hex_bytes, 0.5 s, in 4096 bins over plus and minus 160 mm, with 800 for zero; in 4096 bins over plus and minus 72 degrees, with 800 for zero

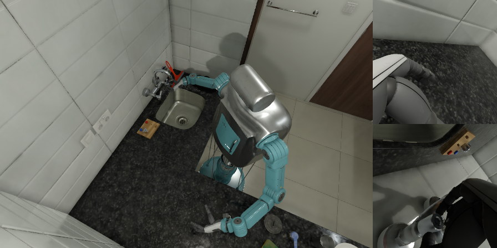R -163 1208 1183, -92 -3 38, -37 30 -88, 20, tips 17 23 107, 17 71 108, 6 43 68. L 71 1207 188, -58 39 71, 65 -31 70, 96, tips 15 12 123, 21 -106 124, 4 -106 125. Base. Camera 1368, 0 84 55, 100 0 0

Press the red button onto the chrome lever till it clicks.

7E28AC63485F854885CEF800800800800800800800802823800800800800800800000800800800800800800800800800800800800
